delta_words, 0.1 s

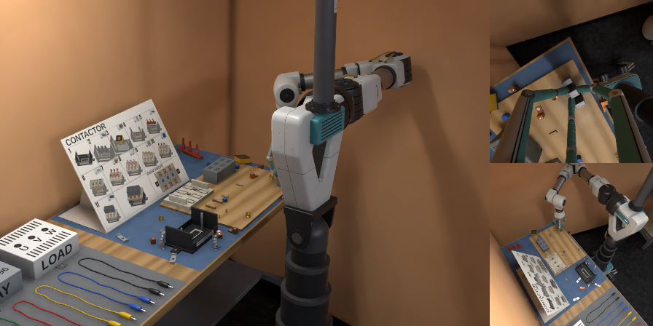R 146 1025 2124, 1 100 0, 1 0 -100, 18, tips 0 -12 199, 17 10 199, -12 7 199. Base. Camera 1886, 1 42 91, 100 -2 0

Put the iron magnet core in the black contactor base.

R left 4 up 19 near 5 close 15t500512496i486490495m514491494 B500500500
